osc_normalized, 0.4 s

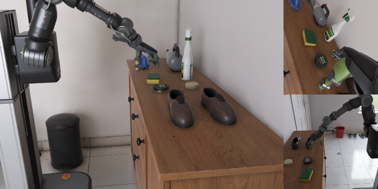R 522 -60 929, 7 -5 -100, 88 48 4, 83, tips 16 -3 113, 26 101 109, 6 102 114, -12 46 63, -26 44 58. Camera 360 -1326 1242, 10 94 -33, 99 -11 -2

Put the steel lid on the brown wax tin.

[-0.015, -0.009, 0.008, 0.000, 0.000, 0.000, -1.00, 0.000, 0.000, 0.000, 0.000, 0.000, 0.000, 0.000, 0.000, 0.000, 0.000, 0.000, 0.000, 0.000, 0.000, 0.000]
